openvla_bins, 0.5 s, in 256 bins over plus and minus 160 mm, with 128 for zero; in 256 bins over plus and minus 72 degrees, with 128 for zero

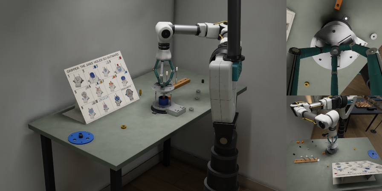R 105 -60 2390, -1 92 40, 75 27 -60, 19, tips 0 -14 198, 16 9 199, -14 9 199. Base. Camera 1043, 1 -92 -40

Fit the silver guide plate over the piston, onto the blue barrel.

130 129 130 128 127 127 7 128 128 128 128 128 128 129 128 127 128 128 128
